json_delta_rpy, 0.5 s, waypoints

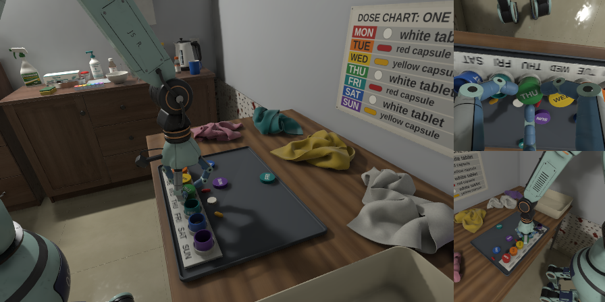R 347 -11 826, 0 0 -100, 63 78 0, 39, tips 0 -28 132, 24 14 132, -23 14 132. Camera 157 -511 1220, 47 74 -48, 83 -56 -6

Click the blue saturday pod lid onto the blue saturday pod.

{"arm": {"position": {"x": 28.9, "y": 27.2, "z": 17.3}, "grip": 0.33, "thumb": {"thumb_x": 0.0, "thumb_y": -3.7, "thumb_z": 1.1}, "index": {"index_x": 2.5, "index_y": 2.1, "index_z": 0.6}, "middle": {"middle_x": -3.1, "middle_y": 2.1, "middle_z": 0.0}}}
